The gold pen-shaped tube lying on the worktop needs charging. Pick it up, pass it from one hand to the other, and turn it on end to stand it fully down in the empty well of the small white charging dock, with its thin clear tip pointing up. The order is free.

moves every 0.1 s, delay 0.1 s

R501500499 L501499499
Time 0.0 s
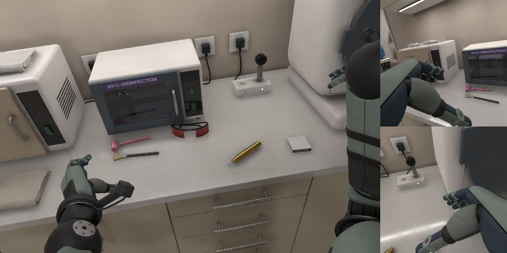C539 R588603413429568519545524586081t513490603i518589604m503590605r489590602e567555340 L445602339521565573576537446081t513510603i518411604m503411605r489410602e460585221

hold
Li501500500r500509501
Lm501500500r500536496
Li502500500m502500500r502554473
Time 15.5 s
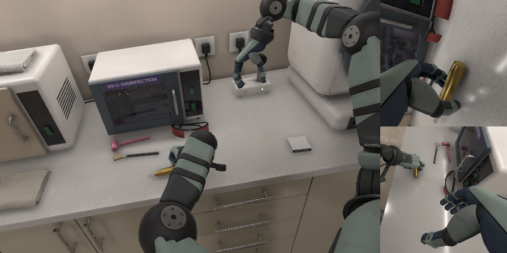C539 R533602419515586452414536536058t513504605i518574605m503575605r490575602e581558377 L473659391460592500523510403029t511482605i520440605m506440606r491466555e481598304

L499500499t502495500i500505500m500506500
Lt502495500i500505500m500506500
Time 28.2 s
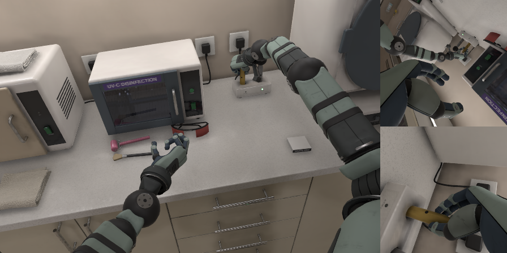C539 R539636496527578556410500544016t512523605i517552605m504552606r490545602e562586392 L473613373466500594406498466044t512489604i520433605m505433605r491466555e460571265

Rt502509498i500495499m500497499
R501502498t500499500i501500500m499500500
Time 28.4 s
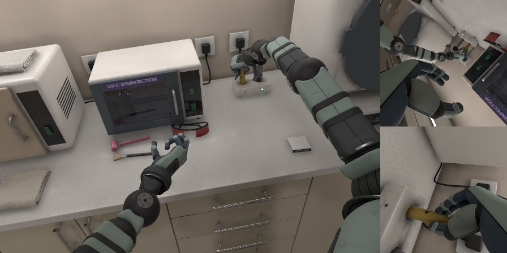C539 R539636496527578556410500544016t512523605i518552606m503552605r490545602e562586392 L473613373466500594406498466044t512489604i520433605m505433605r491466555e460571265

R501501498r500501500
Rt500499500i500501500m500501500
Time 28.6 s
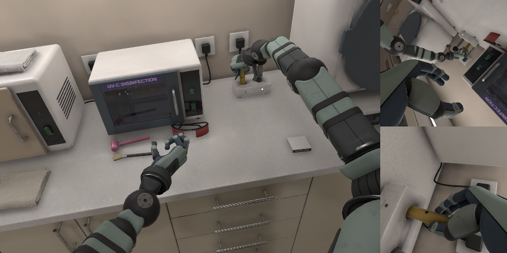C539 R539636496527579555410500544019t512521605i518552606m503552606r490546602e562586392 L473613373466500594406498466044t512489604i520433605m505433605r491466555e460571265

R501499498m500501500r500502500
R501497498t500499500i499502500m500502500r500502500
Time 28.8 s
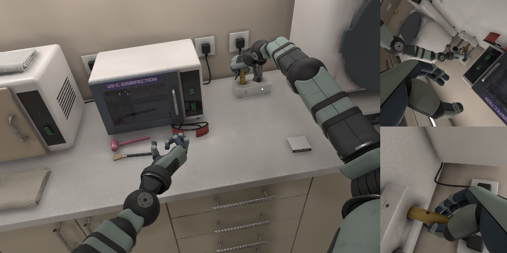C539 R539637496527579555410501544020t512521605i518553606m503553606r490547602e563586392 L473613374466500594406498466044t512489604i520433605m505433605r491466555e460571265

R500493497t501496500i500506500m500505500r500506500
R500487496t501492499i500510499m500509499r500508499
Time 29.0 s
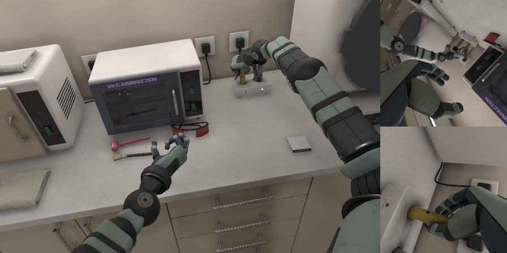C539 R539635496527579555410500544024t512519605i518556606m503556606r490549602e563586392 L473613374466500594406498466044t512489604i520433605m505433605r491466555e460571265

R499477495t501491500i500511500m500511500r500516500
R499466494i500509500m500509500
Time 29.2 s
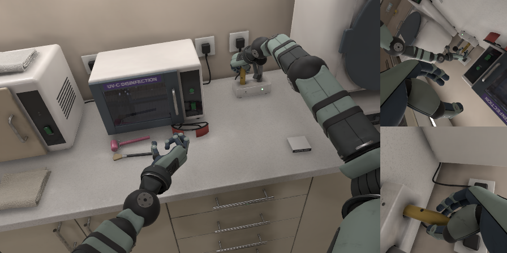C539 R539630495527579555410500544037t513514604i518563605m503563605r490558602e563584392 L473613374466500594406498466044t512489604i520433605m505433605r491466555e460571265

R499458491t500497500r500511500
R500455487499500500500r500506500
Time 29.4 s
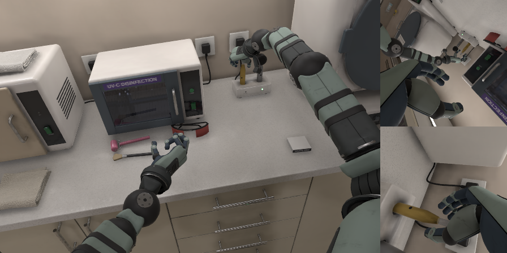C539 R538623494527579555410500544041t513512605i518566606m503566606r490563602e564580390 L473613374466500594406498466044t512489604i520433605m505433605r491466555e460571265

R502459478497500499500
R506467467495500499500r500502500
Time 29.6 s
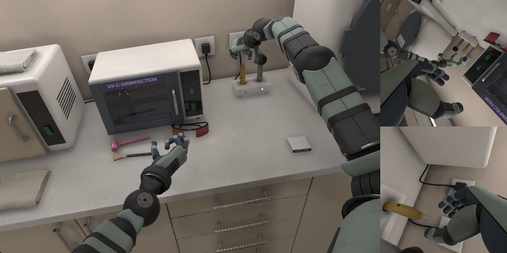C539 R539613489528580553410502543042t513512604i518567606m503566606r490566602e565575387 L473613374466500594406498466044t512489604i520433605m505433605r491466555e460571265

R509474458494501499500
R510479454493501499500
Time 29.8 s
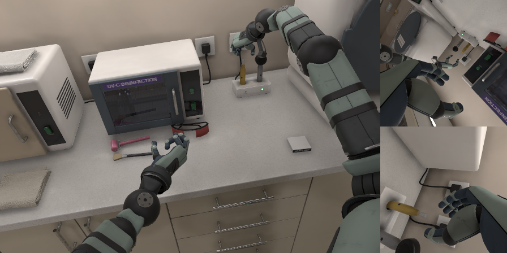C539 R541608480529582550410505544042t513512604i518567606m503566606r490567602e563565380 L473613373466500594406498466044t512489604i520433605m505433605r491466555e460571265

R509485459493500498500e492476475
R508490468494500499500e494485482
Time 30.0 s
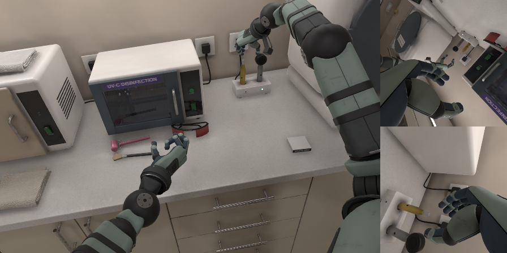C539 R543605471530584546410509543042t513512604i518567606m503566606r490567602e562559374 L473613373466500594406498466044t512489604i520433605m505433605r491466555e460571265

R505494480496500499500
R502497491
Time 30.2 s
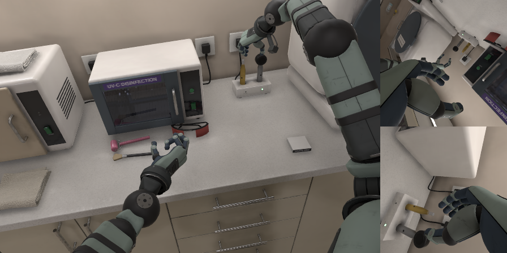C539 R544604468530585544410510543042t513512604i518567606m503566606r490567602e561557371 L473613373466500594406498466044t512489604i520433605m505433605r491466555e460571265

hold
R500499498
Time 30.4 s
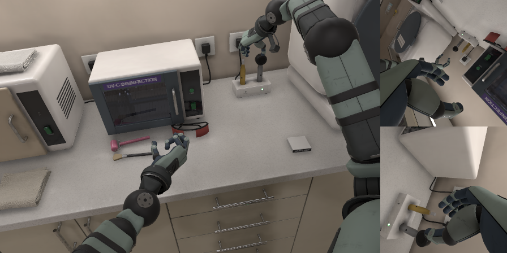C539 R544604468530585544410510543042t513512604i518567606m503566606r490567602e561557371 L473613374466500594406498466044t512489604i520433605m505433605r491466555e460571265

hold
hold
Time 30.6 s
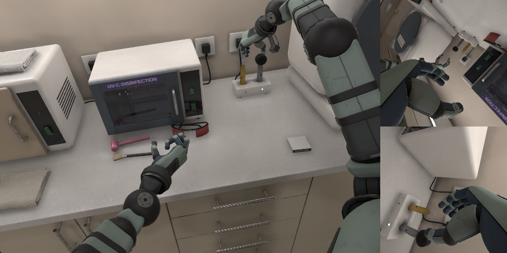C539 R544604468530585544410510543042t513512604i518567606m503566606r490567602e561557371 L473613374466500594406498466044t512489604i520433605m505433605r491466555e460571265

hold
hold
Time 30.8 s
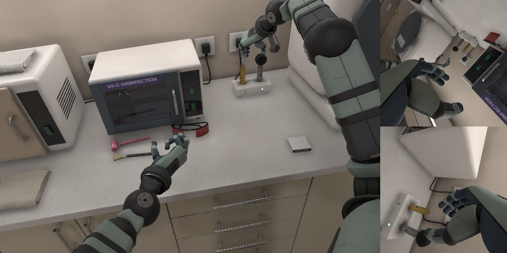C539 R544604468530585544410510543042t513512604i518567606m503566606r490567602e561557371 L473613373466500594406498466044t512489604i520433605m505433605r491466555e460571265

hold
R499499498
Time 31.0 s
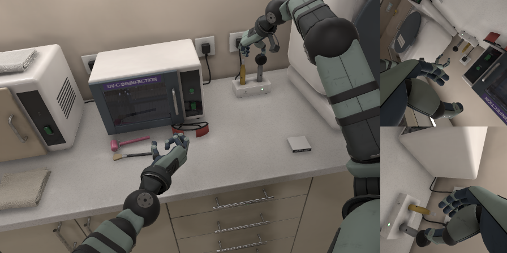C539 R544604468530585544410510543042t513512604i518567606m503566606r490567602e561557371 L473613373466500594406498466044t512489604i520433605m505433605r491466555e460571265

hold
R500499498
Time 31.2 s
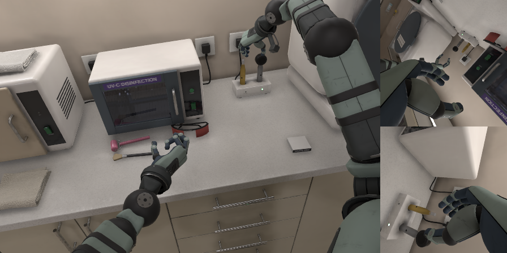C539 R544604468530585544410510543042t513512604i518567606m503566606r490567602e561557370 L473613373466500594406498466044t512489604i520433605m505433605r491466555e460571265

hold
hold
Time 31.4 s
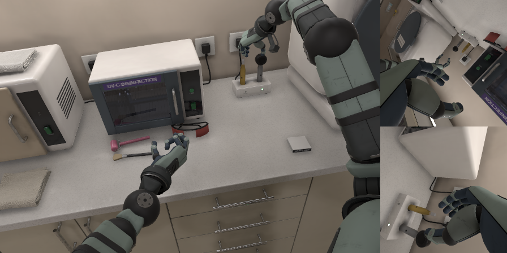C539 R544604468530585544410510543042t513512604i518567606m503566606r490567602e561557370 L473613373466500594406498466044t512489604i520433605m505433605r491466555e460571265

hold
hold
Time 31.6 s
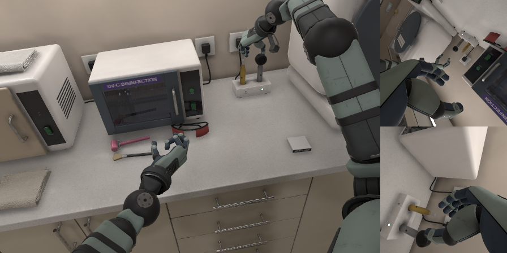C539 R544604468530585544410510543042t513512604i518567606m503566606r490567602e561557370 L473613373466500594406498466044t512489604i520433605m505433605r491466555e460571265

hold
hold
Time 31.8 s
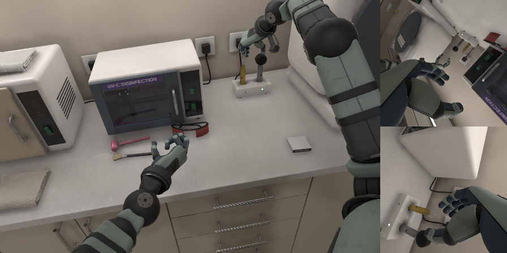C539 R544604468530585544410510543042t513512604i518567606m503566606r490567602e561557370 L473613373466500594406498466044t512489604i520433605m505433605r491466555e460571265

hold
hold
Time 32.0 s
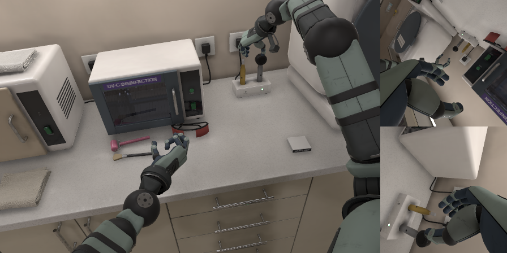C539 R544604468530585544410510543042t513512604i518567606m503566606r490567602e561557370 L473613373466500594406498466044t512489604i520433605m505433605r491466555e460571265

hold
hold
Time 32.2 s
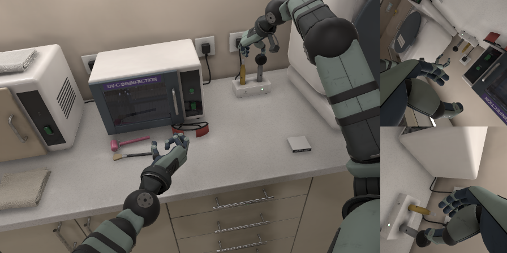C539 R544604468530585544410510543042t513512604i518567606m503566606r490567602e561557370 L473613373466500594406498466044t512489604i520433605m505433605r491466555e460571265

hold
hold
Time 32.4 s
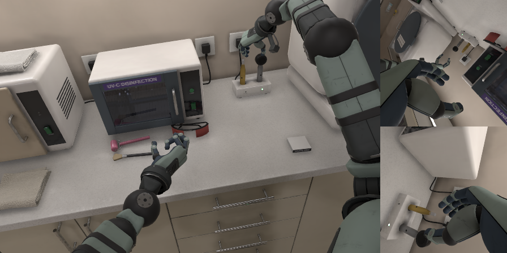C539 R544604468530585544410510543042t513512604i518567606m503566606r490567602e561557370 L473613373466500594406498466044t512489604i520433605m505433605r491466555e460571265

hold
